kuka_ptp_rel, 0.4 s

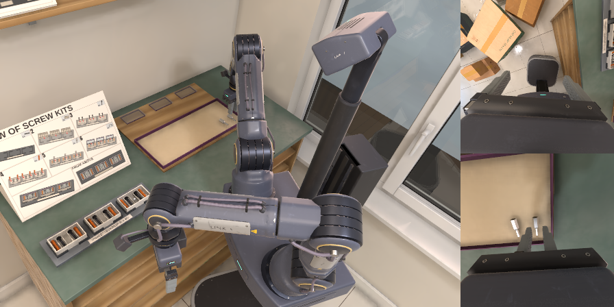R joints 105 29 -3 86 10 46 -48, -72 -660 59, 0 0 -100, -91 -41 0, 21. L joints -25 19 0 89 -18 81 29, 429 117 319, 0 0 -100, 0 -100 0, 110. Torso joints 585. Base. Camera 535 535 1135, -33 -62 -71, -93 34 13

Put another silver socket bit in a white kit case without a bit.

R: PTP_REL {A1 -0.19, A2 -0.10, A3 -0.03, A4 0.14, A5 -0.06, A6 -0.07, A7 0.20}
